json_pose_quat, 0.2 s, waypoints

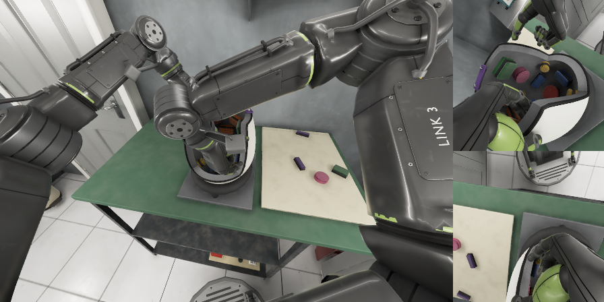R 382 -133 221, 50 -79 -36, -28 25 -93, 38, tips 14 10 124, 15 84 125, 6 44 73, -10 41 63, -22 40 56. L 545 -20 247, 24 6 -97, 48 86 18, 27, tips 15 -25 124, 24 -67 125, 6 -66 125, -10 -43 56, -22 -42 51. Base. Camera 103 -18 501, 71 -18 -68, -24 -97 0
{"right": {"position": [0.382, -0.133, 0.221], "rotation": [0.131, -0.270, 0.779, -0.551], "gripper": 0.038, "thumb": [0.014, 0.010, 0.124], "index": [0.015, 0.084, 0.125], "middle": [0.006, 0.044, 0.073], "ring": [-0.010, 0.041, 0.063], "little": [-0.022, 0.040, 0.056]}, "left": {"position": [0.545, -0.020, 0.247], "rotation": [0.110, 0.260, 0.957, 0.062], "gripper": 0.027, "thumb": [0.015, -0.025, 0.124], "index": [0.024, -0.067, 0.125], "middle": [0.006, -0.066, 0.125], "ring": [-0.010, -0.043, 0.056], "little": [-0.022, -0.042, 0.051]}, "base": [0.000, 0.000, 0.000]}

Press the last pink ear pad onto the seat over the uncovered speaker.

{"right": {"position": [0.359, -0.171, 0.209], "rotation": [0.113, -0.265, 0.822, -0.491], "thumb": [0.014, 0.011, 0.124], "index": [0.014, 0.083, 0.125], "middle": [0.006, 0.044, 0.074], "ring": [-0.010, 0.041, 0.065], "little": [-0.022, 0.040, 0.057]}, "left": {"position": [0.546, -0.022, 0.243], "rotation": [0.115, 0.259, 0.957, 0.069], "gripper": 0.012, "thumb": [0.023, -0.077, 0.093], "index": [0.020, -0.041, 0.115], "middle": [0.004, -0.040, 0.112], "ring": [-0.010, -0.042, 0.056], "little": [-0.021, -0.041, 0.051]}}
